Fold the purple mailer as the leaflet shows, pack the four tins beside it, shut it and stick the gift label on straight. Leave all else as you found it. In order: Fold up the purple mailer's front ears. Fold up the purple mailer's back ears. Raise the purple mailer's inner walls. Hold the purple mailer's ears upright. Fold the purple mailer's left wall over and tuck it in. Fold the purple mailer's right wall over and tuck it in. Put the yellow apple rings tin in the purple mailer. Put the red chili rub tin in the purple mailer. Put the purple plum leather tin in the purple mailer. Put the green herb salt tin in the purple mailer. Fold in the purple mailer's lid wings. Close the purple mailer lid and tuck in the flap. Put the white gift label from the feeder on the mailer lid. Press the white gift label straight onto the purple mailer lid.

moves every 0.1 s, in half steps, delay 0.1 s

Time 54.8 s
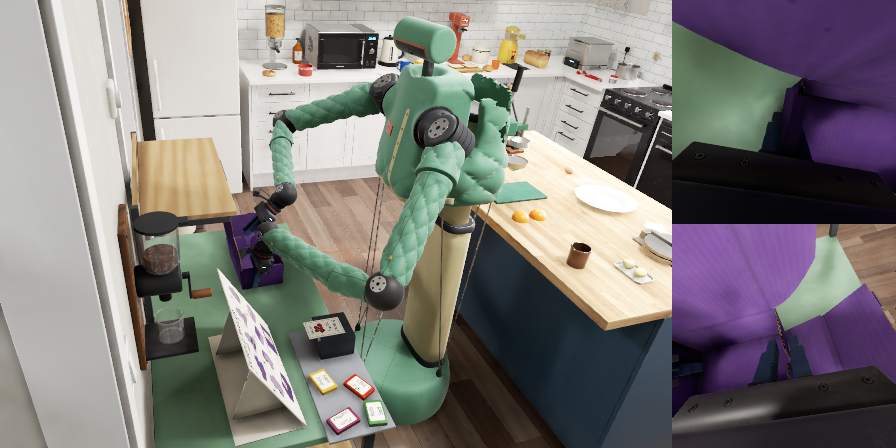C530 R431772691433569474465502594017e460705828 L446795636477597492467500595010e555733558

R507470524510494460500
R507472526509494462500
R505472530507494461500
R501474532505494460496e493450521
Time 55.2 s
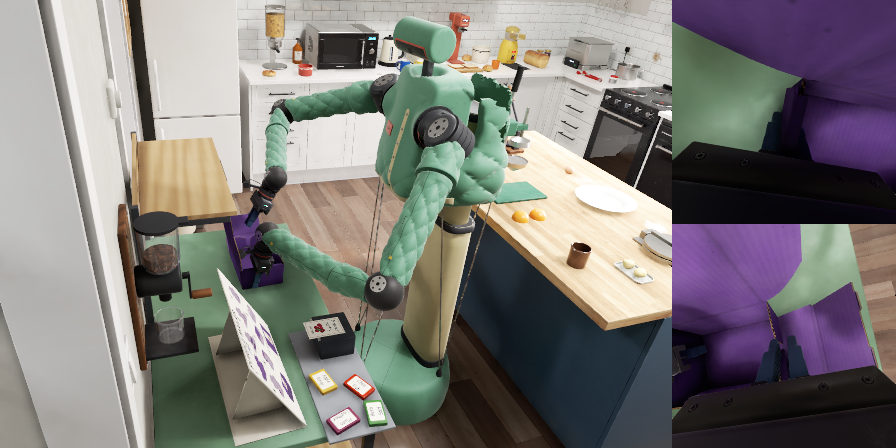C530 R433766696455586476462506592012e458695833 L446795636477597492467500595010e555732558

R495478536503496461500
R489480542501496460500
R485484546498496461500
R483484550496496461494
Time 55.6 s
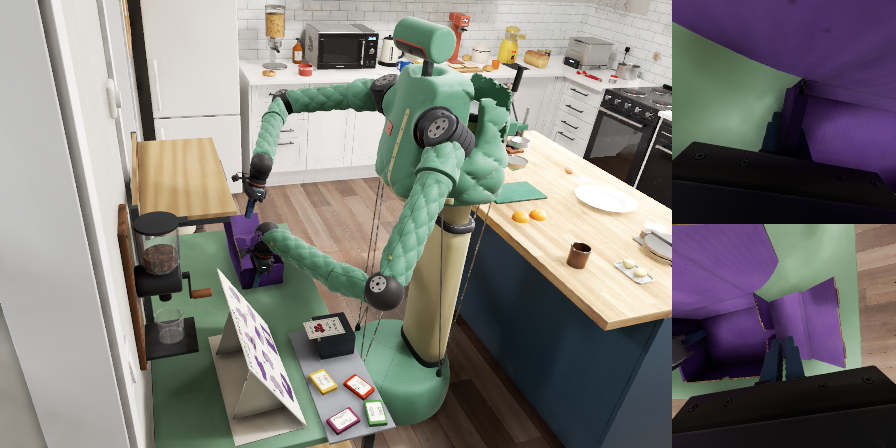C530 R432762704480595477462514591006e459686839 L446795636477597492467500595010e555733558

R477494556490496463500
R472502566485496465500
R466518573477498472500e538500547
R465530574471498478500e543506548
